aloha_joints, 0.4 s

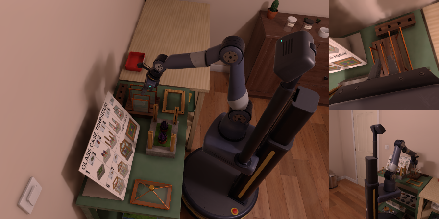R joints -15 26 86 8 45 -15, 558 155 163, 36 19 -91, 43 -90 -2, 22. Torso joints 445. Base. Camera 8 924 1143, 30 -57 -77, -85 -52 5
[-0.259, 0.451, 1.506, 0.136, 0.778, -0.260, 0.20, 0.445, 0.000, 0.000, 0.000]

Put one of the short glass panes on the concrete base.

[-0.262, 0.453, 1.511, 0.135, 0.770, -0.259, 0.20, 0.445, 0.000, 0.000, 0.000]
